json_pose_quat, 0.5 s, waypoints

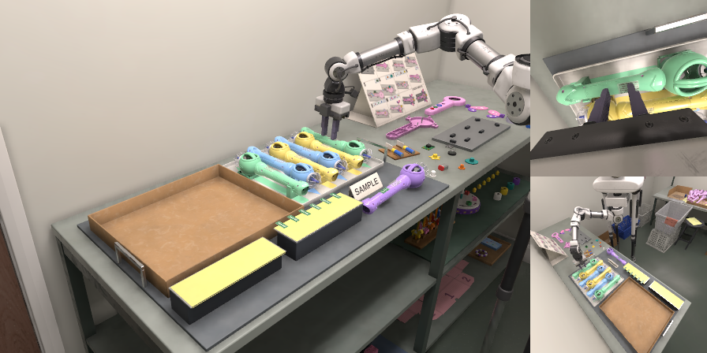R 771 -211 77, 5 -4 -100, -85 52 -6, 31. Base. Camera 579 1234 663, 25 -85 -46, -96 -28 0
{"arm": {"position": [0.771, -0.211, 0.077], "rotation": [0.013, -0.490, 0.871, -0.028], "gripper": 0.031}, "base": [0.000, 0.000, 0.000]}

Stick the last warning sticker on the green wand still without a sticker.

{"arm": {"position": [0.771, -0.207, 0.102], "rotation": [0.013, -0.501, 0.865, -0.028], "gripper": 0.071}}
